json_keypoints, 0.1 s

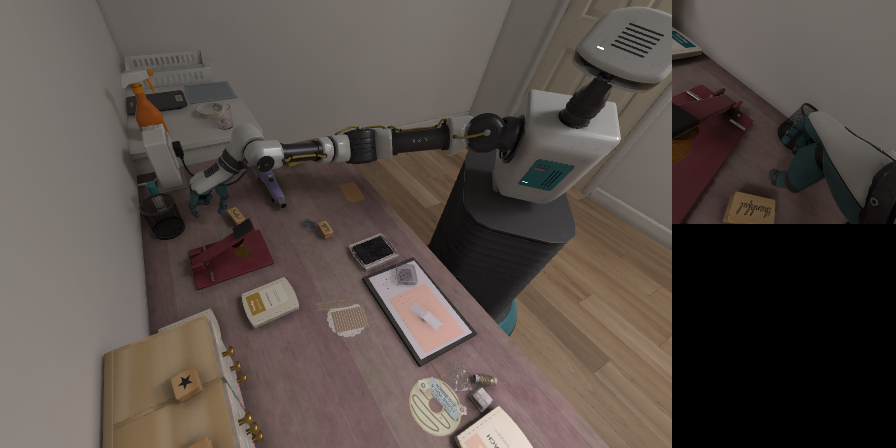R 465 -833 60, 15 -14 -98, 71 -67 21, 28, tips 15 17 125, 15 76 125, 6 43 75, -10 40 66, -22 39 60. Camera 930 -350 635, -68 -18 -71, -31 95 5
{"arm": {"points": [447.0, -816.7, 177.5, 448.4, -817.0, 55.1, 482.6, -849.1, 65.0], "thumb": [14.7, 16.9, 124.5], "index": [15.2, 76.1, 125.2], "middle": [6.4, 43.4, 74.6], "ring": [-9.6, 40.2, 65.9], "little": [-21.6, 39.4, 59.9]}}

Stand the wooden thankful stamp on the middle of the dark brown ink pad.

{"arm": {"points": [447.2, -816.6, 177.1, 448.6, -817.0, 54.8, 482.6, -848.9, 64.6], "thumb": [14.8, 17.8, 124.0], "index": [15.0, 75.8, 124.8], "middle": [6.3, 43.5, 74.6], "ring": [-9.6, 40.2, 66.0], "little": [-21.3, 39.4, 59.8]}}
